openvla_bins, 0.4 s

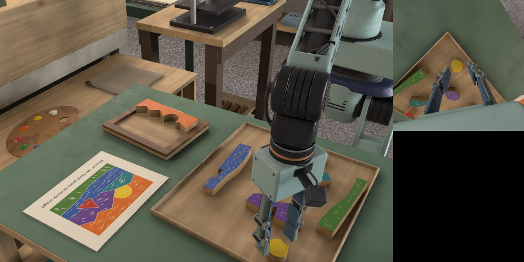R 140 180 699, 0 82 57, -87 28 -41, 50. Base. Camera 601, 0 -83 -56

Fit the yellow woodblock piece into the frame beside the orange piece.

129 129 128 129 128 128 92 128 128 128
